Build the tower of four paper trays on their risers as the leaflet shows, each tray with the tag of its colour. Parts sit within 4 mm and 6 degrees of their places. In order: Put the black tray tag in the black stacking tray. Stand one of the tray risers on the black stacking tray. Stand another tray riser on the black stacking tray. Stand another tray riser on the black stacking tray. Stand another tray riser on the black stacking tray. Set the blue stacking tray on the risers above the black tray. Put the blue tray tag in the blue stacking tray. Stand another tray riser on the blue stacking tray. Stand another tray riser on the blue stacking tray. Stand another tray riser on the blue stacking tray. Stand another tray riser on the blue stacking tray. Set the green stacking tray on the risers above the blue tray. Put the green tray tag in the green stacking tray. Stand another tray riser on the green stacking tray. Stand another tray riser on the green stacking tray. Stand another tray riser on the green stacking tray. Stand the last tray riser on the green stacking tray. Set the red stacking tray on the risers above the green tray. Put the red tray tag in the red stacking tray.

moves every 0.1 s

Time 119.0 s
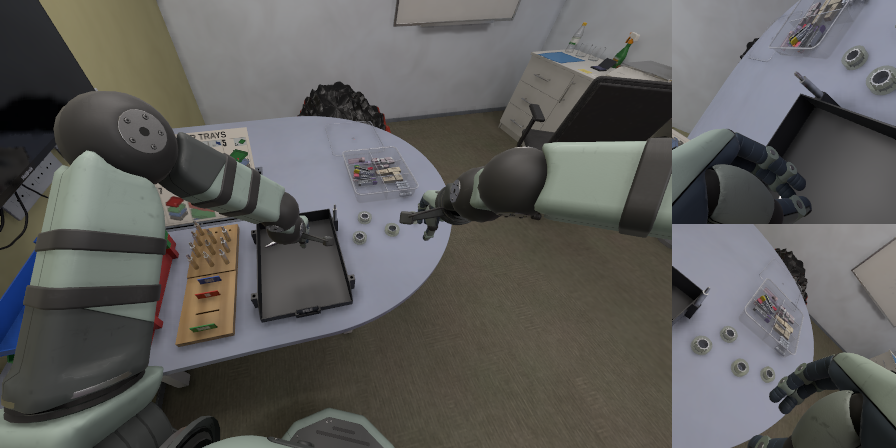C549 R546597341500600500508500600030t513518605i520560605m505561605r491534555e582516268 L478638361500600500504500400004t513469605i520453605m505452606r492466555e449532310

L477520524500487500500t500509500i500490500m500490500
L470525532500482500500t500509500i500491500m500491500
L466527536500480500500
L466528536500480500500
L468525533501482500500
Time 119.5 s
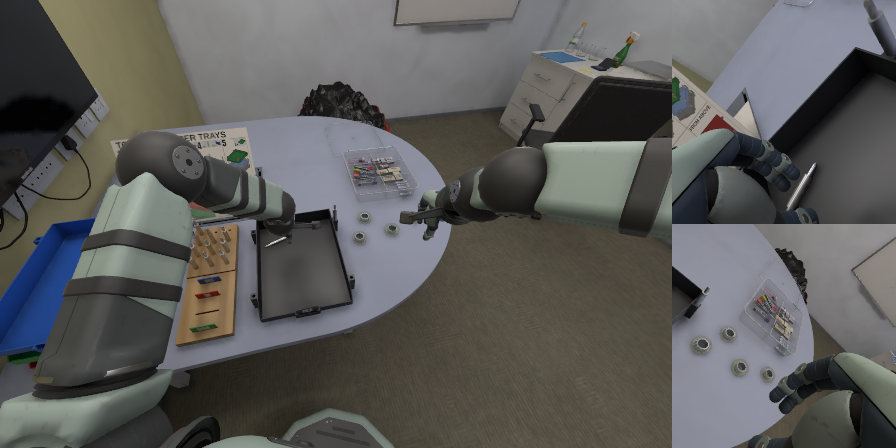C549 R546597340500600500508500600030t513518605i520560605m505561605r491534555e582516267 L463652378500600499535499406025t513480604i520442605m505442605r492466555e449548318

L472522528501484500500
L478517522501487500500
L485512515501491500500
L492506509501495500500
hold
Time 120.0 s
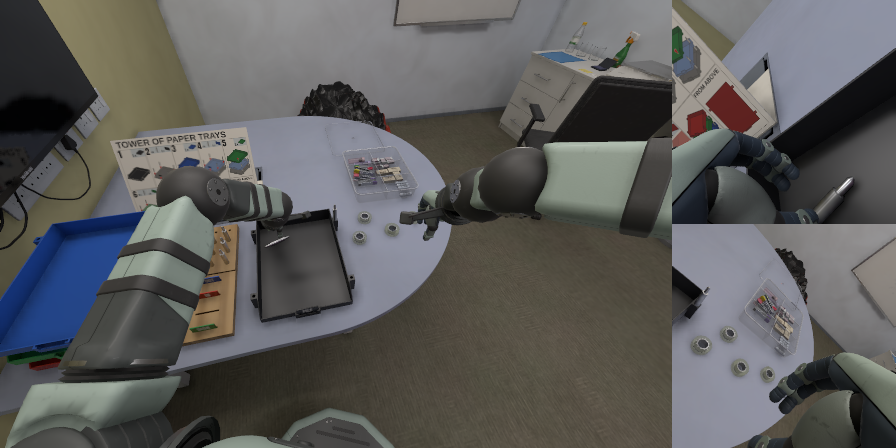C549 R546597340500600500508500600030t513518605i520560605m505561605r491534555e582516267 L452660389500600500553500415026t513480604i520441605m505441605r492466555e451561321

L499499499500499500500
hold
hold
hold
L500511499500501500500
